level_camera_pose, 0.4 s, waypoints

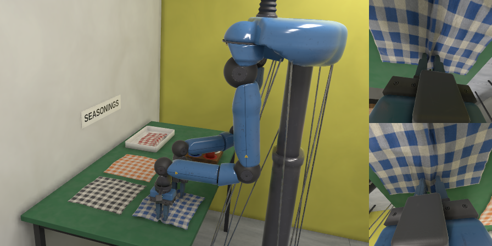R 4 800 1385, 0 100 0, -95 0 31, 26. L -58 800 1196, 0 100 0, 95 0 -31, 19. Base. Camera 1614, 1 31 95, 100 -4 0
R501700596500600500405500531026 L485700549500600500595500469019 B500500500

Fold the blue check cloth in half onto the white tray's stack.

R501701596500600500405500531019 L485701549500600501595500469021
